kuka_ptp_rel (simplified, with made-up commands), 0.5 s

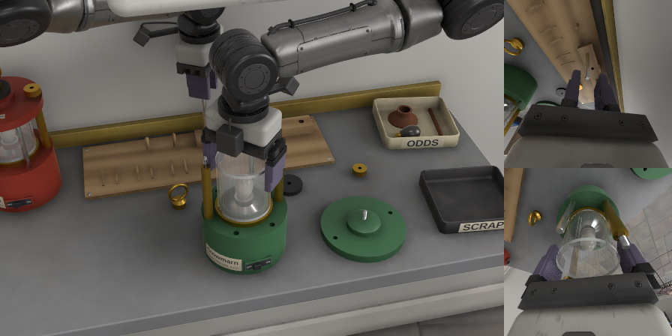R joints 29 18 -101 110 25 -86 -39, 166 0 153, -1 1 -100, -66 -75 0, 87. L joints 37 13 -78 75 40 -76 -57, 431 19 126, 0 0 -100, 87 -50 0, 26. Torso joints 644. Base. Camera -558 140 786, 74 -16 -65, -21 -98 0

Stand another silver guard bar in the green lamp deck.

R: PTP_REL {A1 2.09, A2 6.00, A3 3.56, A4 13.15, A5 2.76, A6 -7.56, A7 4.47}
L: PTP_REL {A1 -2.43, A2 0.91, A3 5.14, A4 2.74, A5 -2.69, A6 -3.42, A7 16.98}
